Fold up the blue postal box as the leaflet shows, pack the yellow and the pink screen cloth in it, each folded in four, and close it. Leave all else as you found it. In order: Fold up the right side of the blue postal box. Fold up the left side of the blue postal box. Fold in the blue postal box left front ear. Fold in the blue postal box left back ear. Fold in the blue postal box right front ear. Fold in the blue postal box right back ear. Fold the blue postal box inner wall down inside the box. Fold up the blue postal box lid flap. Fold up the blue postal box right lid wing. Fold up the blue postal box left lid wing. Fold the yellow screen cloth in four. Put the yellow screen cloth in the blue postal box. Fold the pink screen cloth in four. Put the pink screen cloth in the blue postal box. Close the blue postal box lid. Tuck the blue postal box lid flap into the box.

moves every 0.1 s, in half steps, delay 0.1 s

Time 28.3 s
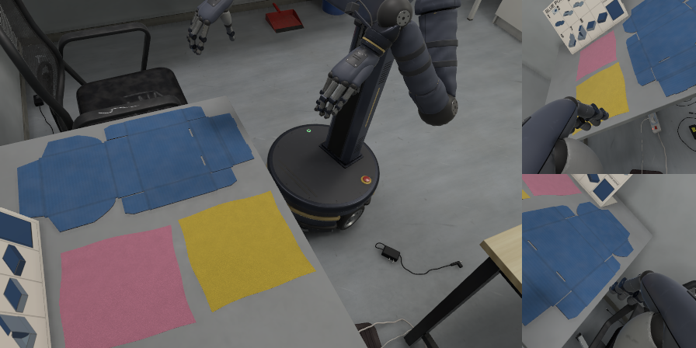C550 R479659498500600500421500439096t515488623i521606624m504606625r487607622l472604602e471634586 L557655437500600500579500561096t515512623i521394624m504394625r487393622l472396602e628667447

hold
B500500503
B501500512
B502500524
R502500496 B504500536
L503500497 B505500547
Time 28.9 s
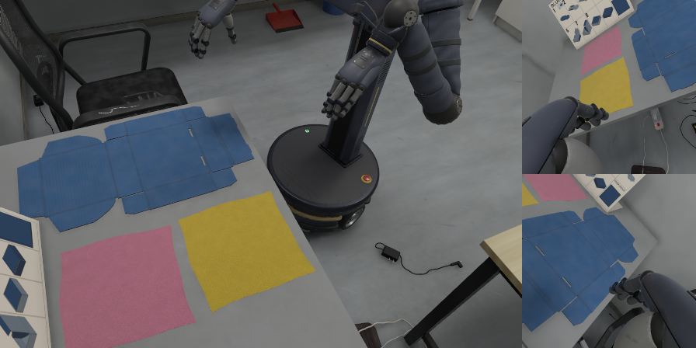C550 R484659487500600500426500433096t515488623i521606624m504606625r487607622l472604602e469634577 L566655433500600500574500567096t515512623i521394624m504394625r487393622l472396602e635667449

B505500556
B506500563
B507500569
R503500499 L502500501 B507500574
B507501576
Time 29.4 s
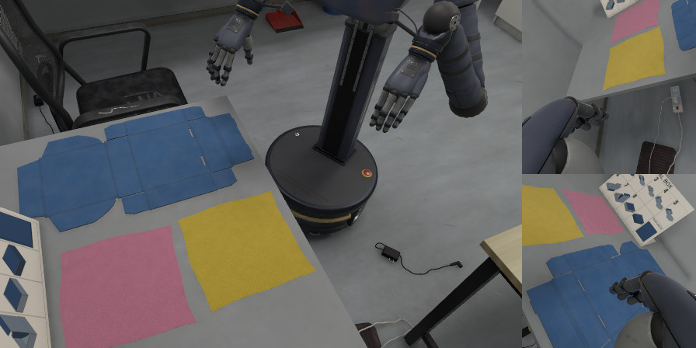C550 R500659461500600500443500418096t515488623i521606624m504606625r487607622l472604602e465634542 L593655427500600500557500582096t515512623i521394624m504394625r487393622l472396602e657667459

B507501576
B507501574
B507501570
B507500565
B506500558
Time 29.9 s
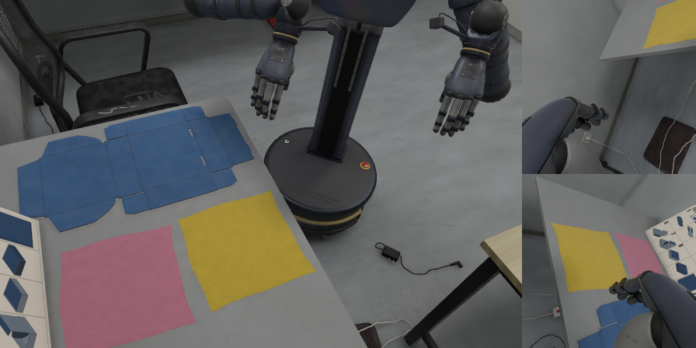C550 R529659433500600500470500405096t515488623i521606624m504606625r487607622l472604602e471634504 L628655429500600500530500595096t515512623i521394624m504394625r487393622l472396602e678667476

B505500550
R499498502 B503500540
L497500501 B502500528
R497500503 B502500516
R495500502 L496498498 B503500506
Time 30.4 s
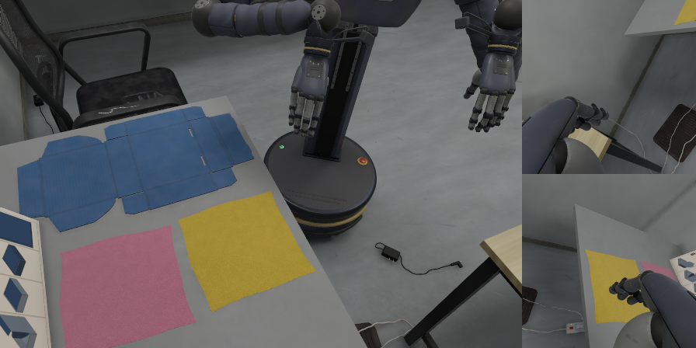C550 R542659425500600500482500402096t515488623i521606624m504606625r487607622l472604602e477634486 L641655432500600500518500598096t515512623i521394624m504394625r487393622l472396602e687667487

B510500501
L498500499 B524500499
B538500499
B548500500
B555500500
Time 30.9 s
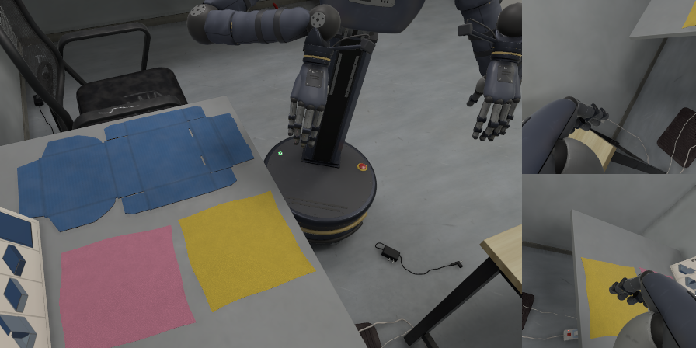C550 R539659411500600500481500402096t515488623i521606624m504606625r487607622l472604602e474634471 L638654417500600500518500598096t515512623i521394624m504394625r487393622l472396602e684667472

B558500500
B556500500
B549500500
B539500500
B527500501
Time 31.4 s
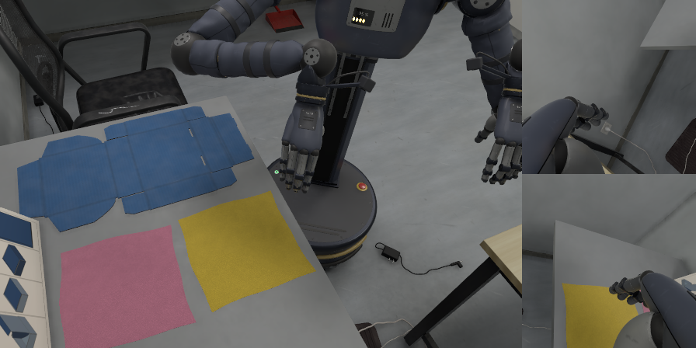C550 R534659382500600501481501402096t515488623i521606624m504606625r487607622l472604602e469634443 L632655388500600500518500598096t515512623i521394624m504394625r487393622l472396602e679667444

B512500500
B502500496
B500500488
B501500477
R495502496 B502500468
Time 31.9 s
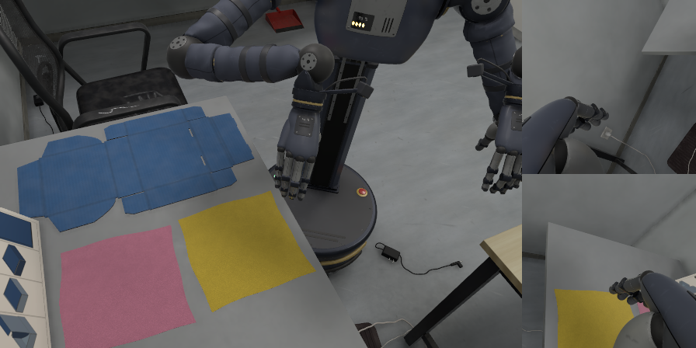C550 R529658382500600500478500402096t515488623i521606624m504606625r487607622l472604602e467634444 L628654385500600500522500598096t515512623i521394624m504394625r487393622l472396602e676667438

L496502494 B504500460
B504500452
R498500504 B504500444
B505500438
L497500501 B506500433
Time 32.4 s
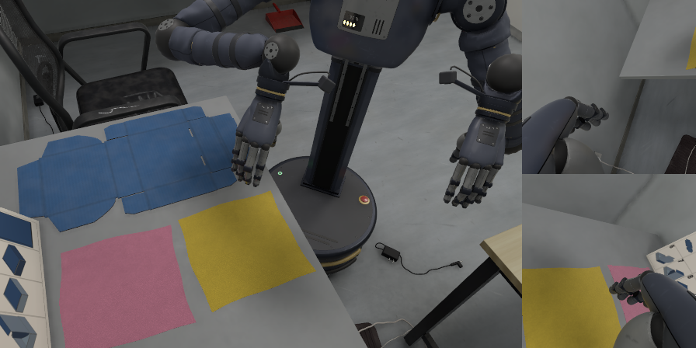C550 R506659392500600500460500408096t515488623i521606624m504606625r487607622l472604602e457634465 L604655376500600500540500592096t515512623i521394624m504394625r487393622l472396602e661667419

B506500428
L498500499 B507500424
B507500421
L499498502 B507500420
B507500420
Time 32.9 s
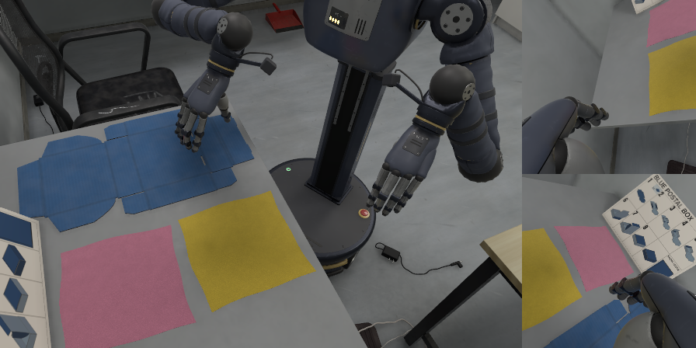C550 R477659415500600500435500424096t515488623i521606624m504606625r487607622l472604602e451634500 L566655371500600500565500576096t515512623i521394624m504394625r487393622l472396602e633667396

B507500421
B506500423
B506500426
B506500430
B506500435
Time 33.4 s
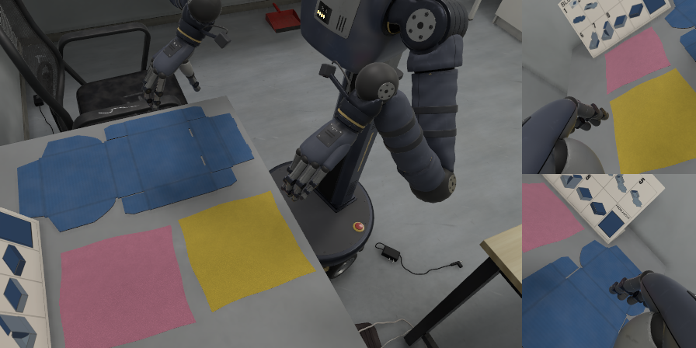C550 R456659446500600500416500446096t515488623i521606624m504606625r487607622l472604602e455634534 L528655379500600500584500554096t515512623i521394624m504394625r487393622l472396602e600667383

B505500442
B504500449
L503500499 B504500457
B503500466
R501500498 L503500499 B502500475
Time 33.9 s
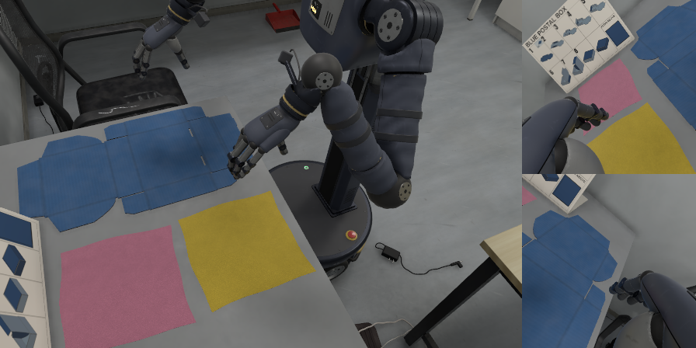C550 R447659468500600500407500462096t515488623i521606624m504606625r487607622l472604602e463634555 L506655388500600500593500538096t515512623i521394624m504394625r487393622l472396602e577667379

B502500484
R502498496 L503500497
hold
hold
hold
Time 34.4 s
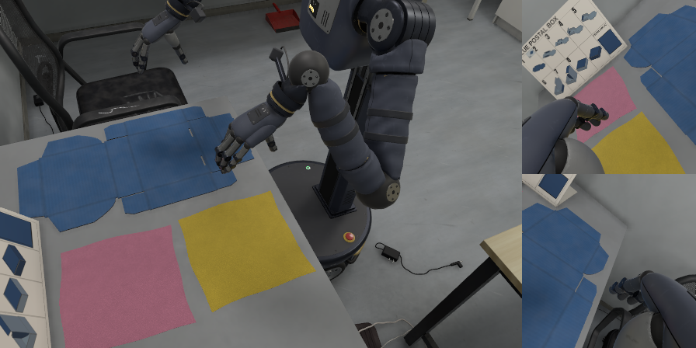C550 R446659471500600500406500465096t515488623i521606624m504606625r487607622l472604602e465634558 L503655390500600500594500535096t515512623i521394624m504394625r487393622l472396602e574667379

hold
L499500502
hold
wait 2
Ri499500500m500495500r500499500
Ri497500500m500471496r500482501l500495503
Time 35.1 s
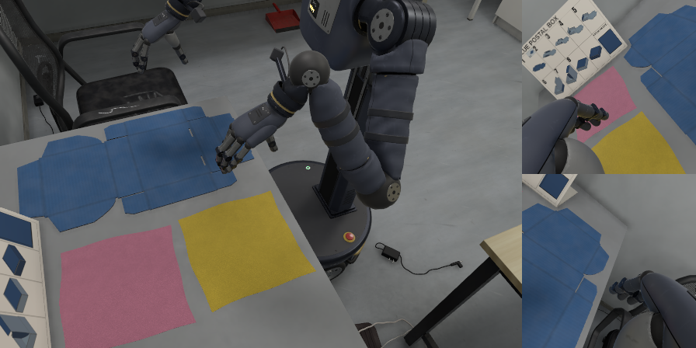C550 R446659471500600500406500465096t515488623i521606624m504605625r487606622l472604602e464634557 L503655390500600500594500535096t515512623i521394624m504394625r487393622l472396602e574667379

Ri496500500m501447477r501452490l503467506
Ri495500500m502449460r502439461l507440489
Rm502472457r502459450l507445459
Rm501491473r501485464l502474455
Rm500499490r501498483l501496472
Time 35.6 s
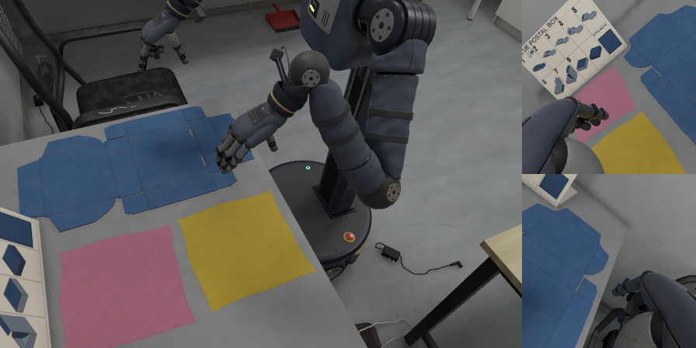C550 R446659471500600500406500465072t515488623i515605624m506544577r490540574l479538570e464634557 L503655390500600500594500535096t515512623i521394624m504394625r487393622l472396602e574667379

Rm500499497l500501491
Rr500501496l500501497
Rr500500498l500500499
Rr500500498l500500499 Li498500500m500512501r500507501l500501500
Rr500500499 Li496500500m500543488r500533498l502518507
Li495500500m501558464r502561474l505549500
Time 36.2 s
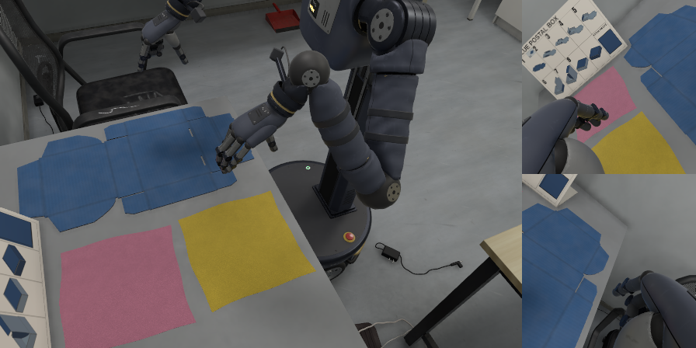C550 R446659471500600500406500465072t515488623i515605624m506543574r490540566l478539560e464634557 L503655390500600500594500535093t515512623i519394624m504414624r487407623l472401605e574667379

Rl501500500 Lm502541455r502553453l507561474
Li498500500m502517468r504527453l505541452
Lm501504487l503513463
Lm500502493r500501492l500500483
Lm500500495r500500498l500499496
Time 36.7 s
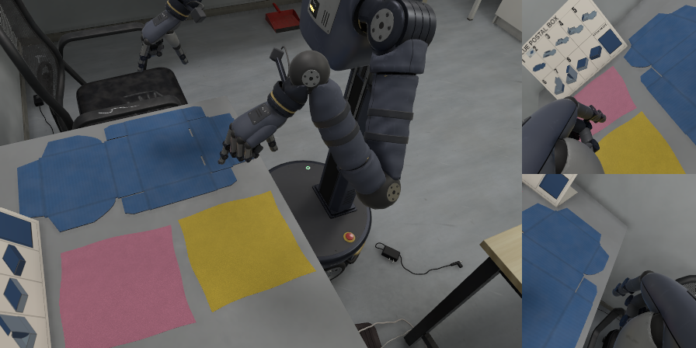C550 R446659471500600500406500465072t515488623i515605624m506543574r490540566l479539560e464634557 L503655390500600500594500535072t515512623i515395624m506456578r490460570l479462563e574667379

Lm500500497r500500498l500499497
Lr500500498
Lr500500498
hold
Lr500499499
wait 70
R500504500500496500500t500502500i500496501 L492502503500504500500t500498500i500501500e499494493
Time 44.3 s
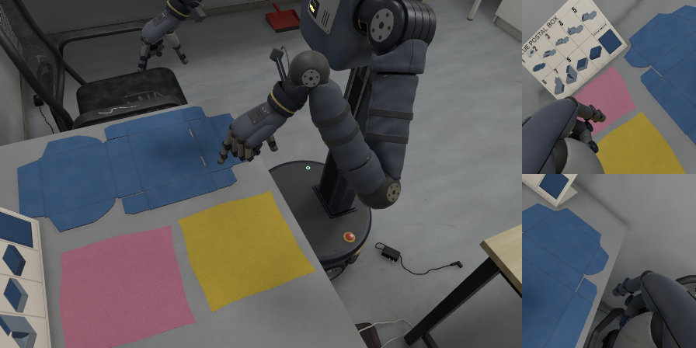C550 R446659471500600500406500465072t515488623i515605624m506543574r490540566l479539560e464634557 L503655390500600500594500535072t515512623i515394624m506457574r490460566l478461560e574667379

R497508501497490501500t500510501i500484501 L483502510500510500500t500490502i500509502e497488486
R497512503497484501500t500513501i500483497 L470504516500516500500t500487501i500512501e495482481
R494516504497478501500t500513498i500487492 L459508520500520500500t500487499i500515496e493476475
R494522504495474502500t500512492i501488483 L453512524500526500500t500489493i500512491e490470470
R494526504493470501500t500514484i501489487 L450514527500530500500t500488486i501513483e487468469
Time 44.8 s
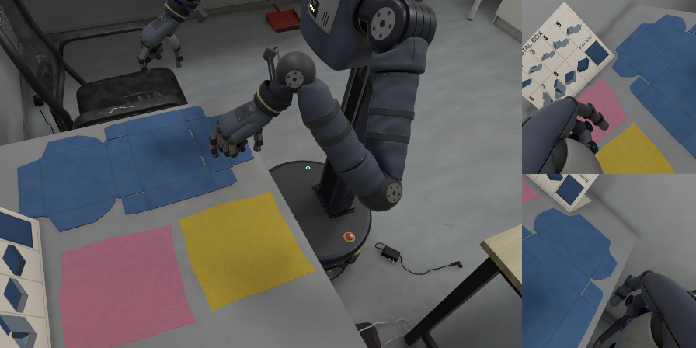C550 R445663471499600498414498449041t515506621i515582615m506543574r490540566l479539560e467634564 L494657394501600499598500519044t515495622i515414620m506457574r490460566l478461560e572661373

R494526504495468502500t500510486i501491493 L448516528502530501500t501490485i501511487e478482485
R494526504495468502500t501510491i501497499 L450518527502530501500t501489489i501509493
R492526503492470503500t500504496i500497499 L452520528501530503500t500497498i500501499r500500499
R492526503493470501500 L453522526501530503500t500490497i501508497m500500497r500500497l501500498
R494524504495468502500t500500499i500498499 L455524525501530503500t500498498i500503499m500499500r500500499l501500500
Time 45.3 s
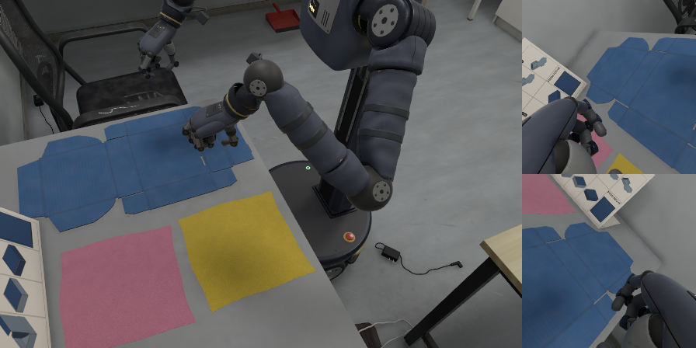C550 R443670472499600492433493426024t516519606i517573607m506543574r490540566l479539560e471635573 L481662402500600500600500491024t516481608i517427607m506457573r490460565l479461559e564659373

R494526504495468502500t501504500i501496499m500500498r500500498l500500498 L458524524500530500500t500491496i501509497m500500499r500500499l500500499
R492526503495470502500t501500500i500499500m500501500r500501500l500501500 L459524522500530500500t500501500i499497501m500500502r500500502l500500501
R492524503493470501500t500503500i500497500m500500499r500500499l500500499 L461526523501530503500
R494526504493468501500t500501500i500503501m500500501r500500501l500500501 L463528522501530503500m500500501r500500501
R494526504495468502500 L466530521500530500500i500499501
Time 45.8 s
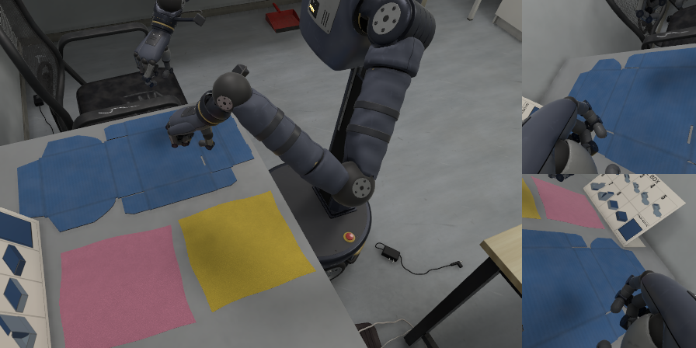C550 R441678473500599486461487409020t517522606i517571607m506543574r490540566l479539559e474635578 L469670409500600500591500459021t516478606i517427607m506456574r490460566l479461559e556660376

R492526503495468502500t500499500 L468528520500530500500
R492526503495468502500 L471530518500530500500
R493526501495470502500 L471530518501530503500
R493526501495470502500 L474532517501530503500
R492524503495468502500 L475534518500530500500
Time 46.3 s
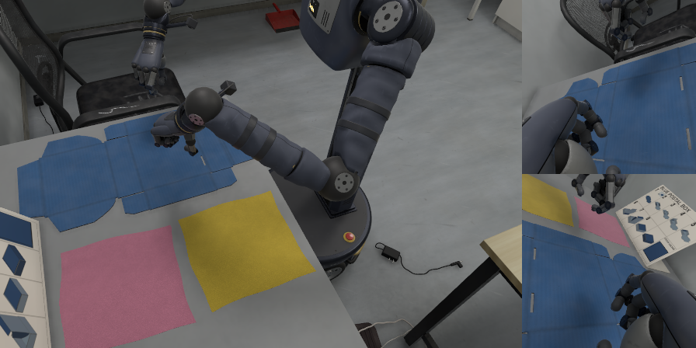C550 R440684473503598482487482402022t517521606i517573608m506543574r490540566l479539560e474637577 L461678414500600500578500437021t516478606i517428608m506456574r490460566l479461559e549660379

R492524503494468504500 L476536516500530500500
R492526503494468504500 L478540517500530500500
R494528504495468502500 L479544515500528500500
R493524501495468502500 L481546514502528501500
R493524501495468502500e491512468 L482546512501530503500
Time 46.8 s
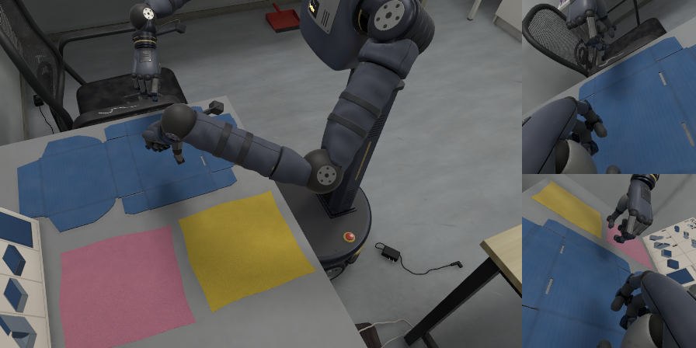C550 R438691474507597478517477404022t517521606i517573608m506543574r490540566l479539560e473642570 L455690418501600500557500418021t516478606i517428608m506456574r490460566l479461559e541660384

R493522501495472502500e490508470 L485544511499528502500
R495520502495476502500 L489540511500524500500
R497514503497482501500 L493530506500516500500
R497510501499488502500 L496518505500510500500
L499508502500506500500
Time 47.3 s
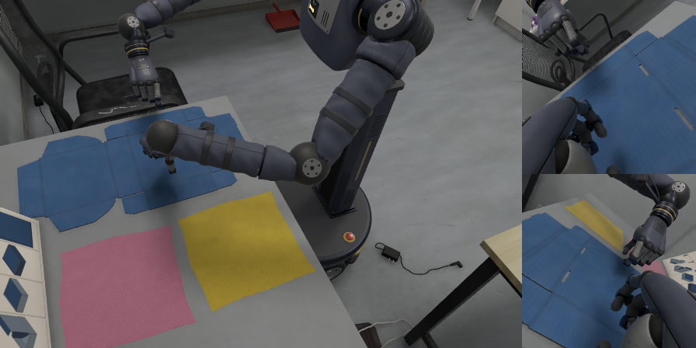C550 R436696474510597476537474411022t517521606i517573608m506543574r490540566l479539560e472644563 L452699420500600500539500408021t516478606i517428608m506456574r490460566l479461559e536659388

R500500500500498500500
hold
hold
R500504500502500501500 L500504500
R500510500504500502500 L502508501
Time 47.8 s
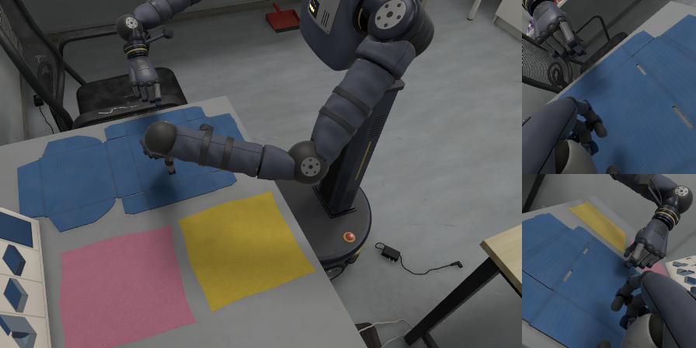C550 R436697474510597476538474411022t517521606i517573608m506543574r490540566l479539560e471644563 L452700421500600500538500408021t516478606i517428608m506456574r490460566l479461559e536659389

R498518499507500503500 L502514501
R499524497509500504500 L502518501
R499530497509500504500 L504522502
R499534497511502505500 L503524503
R498532499511502505500 L503524503
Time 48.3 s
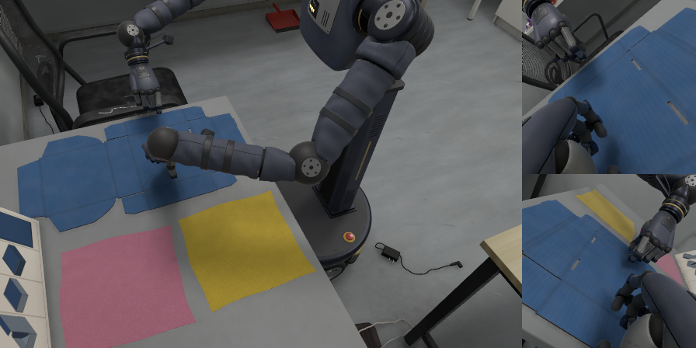C550 R436705474506599486538484409022t517521606i517573608m506543574r490540566l479539560e471645560 L453706421500600500538500408021t516478606i517428608m506456574r490460566l479461559e537661390

R499526497509500506500 L504520502
R499520497507500505500 L502514501
R498512499506500502500 L502508501
R500506500 L502504501
hold
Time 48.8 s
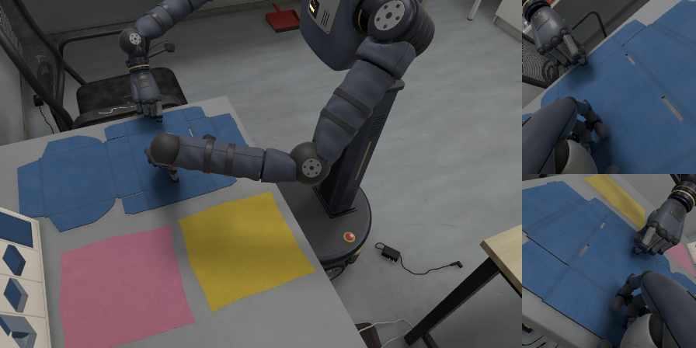C550 R435709474504599490538490408022t517521606i517573608m506543574r490540566l479539560e471646557 L453709421500600500538500408021t516478606i517428608m506456574r490460566l479461559e537662391

L500500500
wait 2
L500504500
L500506500
L500508500
L500510500
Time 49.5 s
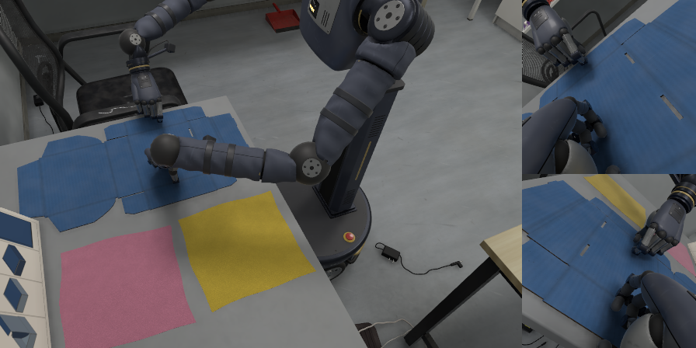C550 R435709474504599490538490408022t517521606i517573608m506543574r490540566l479539560e471646557 L453710421500600500538500408021t516478606i517428608m506456574r490460566l479461559e537662391

L500510500
L503510499
hold
hold
R498500499 L503512499i499499501
hold
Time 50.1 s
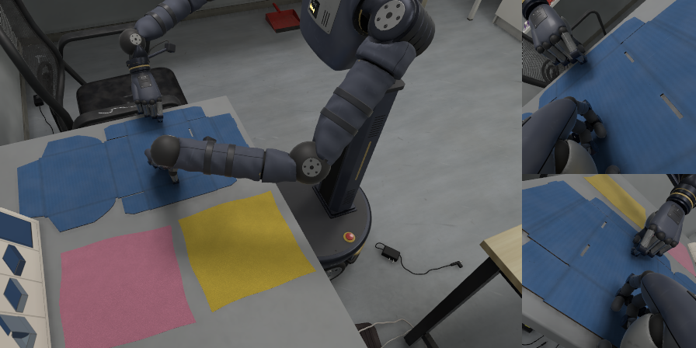C550 R435709474504599490538490408022t517521606i517573608m506543574r490540566l479539560e471646557 L453710421500600501538501408021t516478606i517428607m506456574r490460566l479461559e537662391

L503510499t501501501i499499502
hold
Li499498502
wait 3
R500504500
Li499497502
R498504499
R499504497 Lt502501501
R501504498 Li499497503
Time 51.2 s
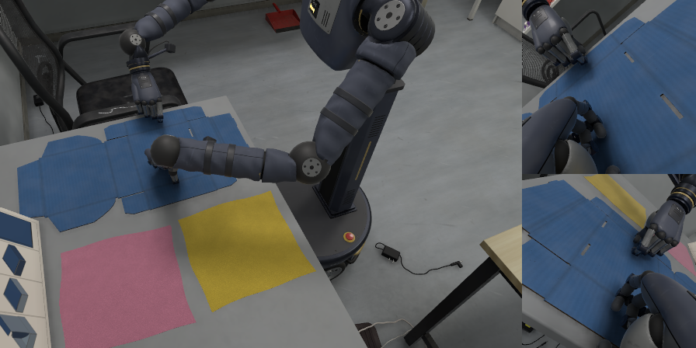C550 R435709474504599490538490408022t517521606i517573608m506543574r490540566l479539560e471646557 L453710421500600501538501408021t516479606i517428607m506456574r490460566l479461559e537662391

R500504500
Li499496503
R498502499 Lt501501501
hold
R498502499
hold
Lt500501501i499495503
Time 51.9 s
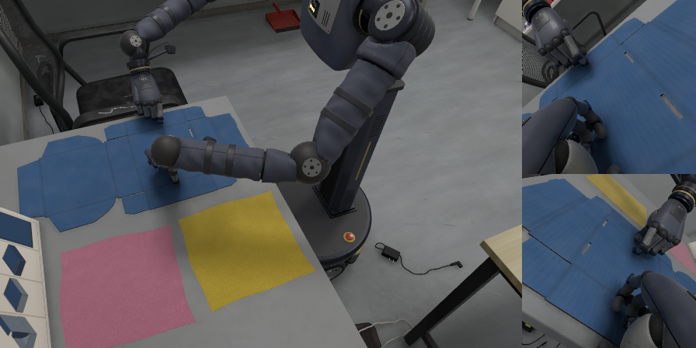C550 R435710474504599490538490408022t517521606i517573608m506543574r490540566l479539560e471646557 L453710421499600501538501408021t517479607i517428608m506456574r490460566l479461559e537662391

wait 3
R498502499
R498504499
hold
R500504500 Li499495502
hold
Rt500500501 Li499494502
R499504497 Lt500501500
R500504496
R502504496
R502502496 L500510500t499502501i499495503
R502504496
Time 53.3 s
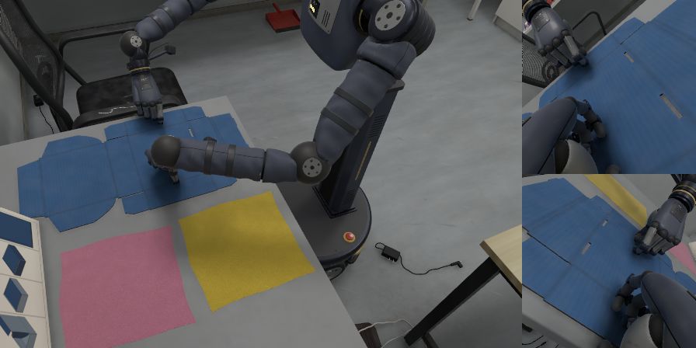C550 R436710473504599491538490408022t516521606i517573608m506543574r490540566l479539560e471647557 L453710421499600501538501408022t517478606i517427607m506456574r490460566l479461559e537662391

R500504496
R500504496
Rt501501501
R501504498
R502504496t501501500 Lt500501500
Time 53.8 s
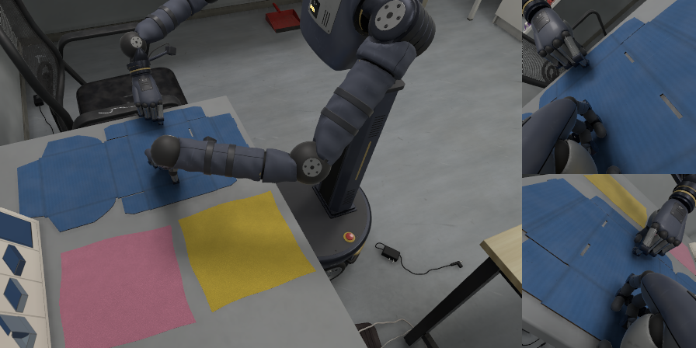C550 R436710472504599491538490408022t516521607i517573608m506543574r490540566l479539560e471647556 L453710421500600501538501408022t516479607i517427607m506456574r490460566l479461559e537662391

R500504496
hold
hold
R501502498
hold
hold
Rt500502500
Lt500500501
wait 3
R500502496
Lt500499500
Rt500503499
R502502494
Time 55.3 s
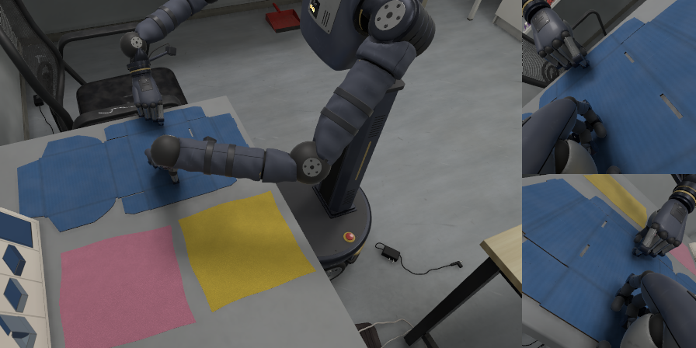C550 R436710472504600491538490408023t516520607i517573608m506543574r490540566l479539560e471647556 L453710421500600501538501408022t516478607i517428607m506456574r490460566l479461559e537662391

hold
R503502493t500504499 Li498495503
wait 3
R501500492
Rt501505499
hold
Lt500500499
hold
Rt500506498
Lt500500501
R499500497500500500500
R500498494
R504496491t500506499
R504494491
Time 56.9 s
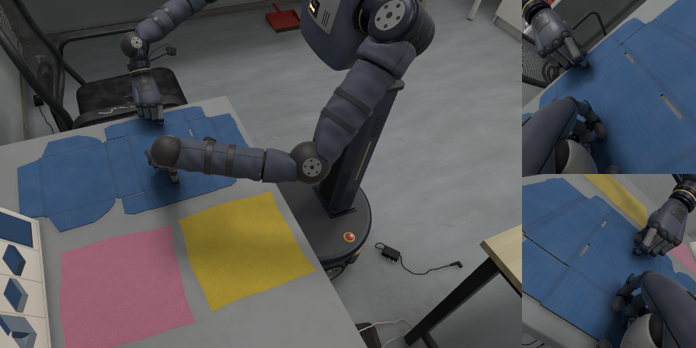C550 R436710472504600491538490408022t517521606i517573608m506543574r490540566l479539560e471647556 L453710421500600501538501408021t516478607i517428608m506456574r490460566l479461559e537662391

R501494492
R501492492
R501490492t500507498
R501490492
R501492492 Lt500501499i498494503
